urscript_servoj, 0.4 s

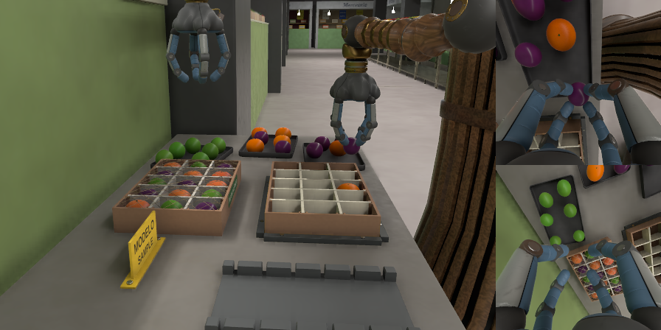R joints 48 78 -111 97 75 -71 -36, 666 -248 1079, 0 0 -100, 0 100 0, 56, tips 0 -38 179, 38 0 179, 0 38 179, -38 0 179. L joints 21 26 -111 103 24 -93 111, 266 -145 905, -1 0 -100, -95 -32 1, 33, tips 0 27 178, 27 0 178, 0 -26 178, -26 0 178. Torso joints 638. Camera 891 965 1195, -27 -92 -28, -96 28 0
servoj([0.8314, 1.3644, -1.9389, 1.6911, 1.3067, -1.2393, -0.6273]) # right
rq_move(182) # right
set_thumb([0.000, -0.038, 0.179]) # right
set_index([0.038, 0.000, 0.179]) # right
set_middle([0.000, 0.038, 0.179]) # right
set_ring([-0.038, 0.000, 0.179]) # right
servoj([0.3752, 0.4553, -1.9333, 1.7951, 0.4266, -1.6158, 1.9413]) # left
rq_move(212) # left
set_thumb([0.000, 0.027, 0.178]) # left
set_index([0.027, 0.000, 0.178]) # left
set_middle([0.000, -0.026, 0.178]) # left
set_ring([-0.026, 0.000, 0.178]) # left
set_torso([0.638])

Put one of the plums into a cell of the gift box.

servoj([0.8295, 1.3635, -1.9393, 1.6894, 1.3060, -1.2392, -0.6267]) # right
set_thumb([0.000, -0.037, 0.179]) # right
servoj([0.5473, 0.5578, -2.0467, 1.9352, 0.4906, -1.6506, 1.9431]) # left
rq_move(231) # left
set_thumb([0.000, 0.020, 0.175]) # left
set_index([0.015, 0.001, 0.173]) # left
set_middle([0.000, -0.016, 0.173]) # left
set_ring([-0.016, 0.000, 0.173]) # left
